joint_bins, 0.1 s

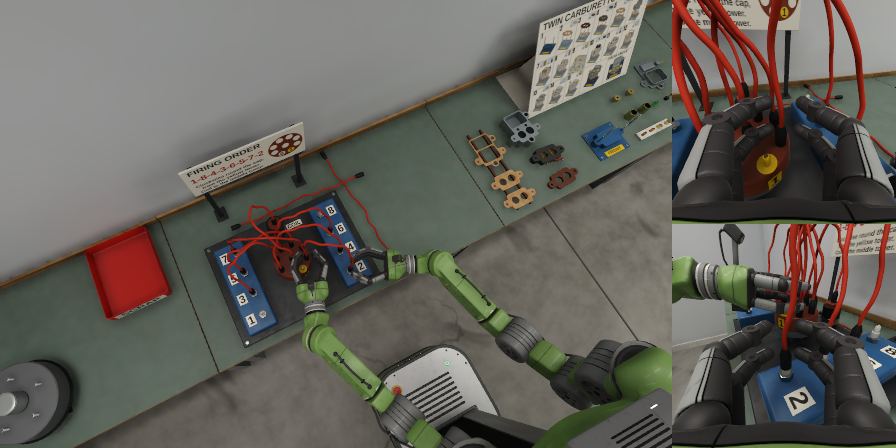R joints -17 -11 60 46 95 -58 26, 596 151 137, 42 90 -9, 91 -42 1, 25, tips 18 -20 147, 18 20 146, -18 20 147, -18 -20 147. L joints 21 -16 57 65 73 -54 48, 685 269 158, 94 -29 -17, -30 -95 0, 24, tips 19 20 147, 18 -20 146, -18 -20 146, -18 20 147. Torso joints 613. Base. Camera 387 359 1354, 28 -17 -95, -45 -89 3

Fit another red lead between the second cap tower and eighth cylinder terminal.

131 123 131 131 128 125 130 47 128 128 128 128 127 128 128 128 128 128 129 128 131 122 131 133 130 124 130 47 128 128 128 128 130 128 128 129 128 128 128 128 128 128 128 128
